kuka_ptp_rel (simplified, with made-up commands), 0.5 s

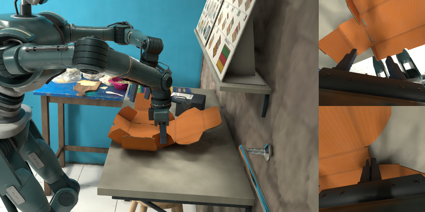R joints 106 34 -124 90 -82 63 57, 529 -194 40, 12 -2 -99, -8 -100 1, 2. L joints 91 16 -88 85 -80 97 29, 441 26 111, -18 2 -98, -65 -76 10, 75. Torso joints 383. Base. Camera 443 -1379 603, 5 94 -35, 100 -3 7

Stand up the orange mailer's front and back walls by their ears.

R: PTP_REL {A1 0.24, A2 6.95, A3 0.12, A4 18.50, A5 -30.84, A6 -3.54, A7 24.49}
R: GRIP(0.4)
L: PTP_REL {A1 0.29, A2 1.83, A3 0.14, A4 5.99, A5 -4.68, A6 -2.34, A7 -14.95}
L: GRIP(87.0)
